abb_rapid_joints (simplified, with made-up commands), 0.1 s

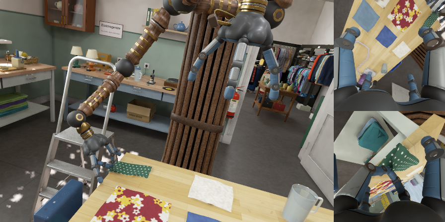R joints -103 -30 89 59 75 -78 -117, 493 -307 873, -12 65 -75, -13 74 66, 0, tips 0 -9 174, 115 0 177, 0 6 173, -115 0 177. L joints -57 87 85 103 -88 -96 45, 682 146 1428, 0 0 -100, 0 -100 0, 195, tips 0 110 179, 110 0 179, 0 -110 179, -110 0 179. Torso joints 715. Camera 1272 141 1524, -91 -25 -34, -32 93 17
T_ROB_R: MoveAbsJ [-103.0,-30.0,88.8,59.3,75.1,-77.8,-117.3], v10, fine, tool0;
T_ROB_R: g_MoveTo 0.0;
T_ROB_R: Set_thumb [0.0,-8.6,173.9];
T_ROB_R: Set_index [115.5,0.0,177.0];
T_ROB_R: Set_middle [0.1,5.8,172.7];
T_ROB_R: Set_ring [-115.4,0.0,176.8];
T_ROB_L: MoveAbsJ [-57.2,86.9,84.7,102.6,-88.0,-95.8,44.9], v10, fine, tool0;
T_ROB_L: g_MoveTo 195.4;
T_ROB_L: Set_thumb [0.0,109.7,178.9];
T_ROB_L: Set_index [109.8,0.0,178.8];
T_ROB_L: Set_middle [0.0,-109.8,178.8];
T_ROB_L: Set_ring [-109.8,0.0,178.8];
Set_torso [715.5];

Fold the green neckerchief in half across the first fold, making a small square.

T_ROB_R: MoveAbsJ [-102.4,-29.9,88.0,60.4,73.8,-77.0,-116.4], v50, fine, tool0;
T_ROB_R: Set_thumb [0.0,3.0,166.1];
T_ROB_R: Set_index [116.4,0.0,177.1];
T_ROB_R: Set_middle [-0.1,-12.6,159.3];
T_ROB_R: Set_ring [-116.3,0.0,176.6];
